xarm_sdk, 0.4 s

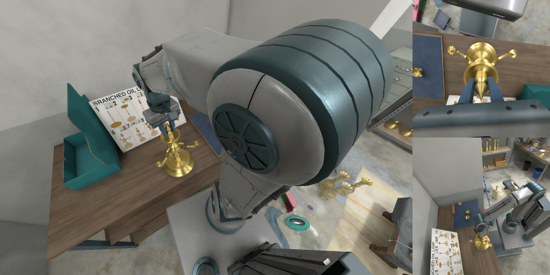R 373 104 269, 1 0 -100, -32 95 0, 27. Base. Head -25 52. Camera -8 119 678, 56 -26 -79, -42 -91 0
arm.set_servo_cartesian([372.6, 104.3, 268.5, -179.8, 0.3, -161.5])
arm.set_gripper_position(212)
base.move(0.0, 0.0, 0.0)
head.move(-24.9, 52.0)

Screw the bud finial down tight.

arm.set_servo_cartesian([371.3, 103.7, 267.9, -180.1, 0.5, -217.1])
arm.set_gripper_position(0)
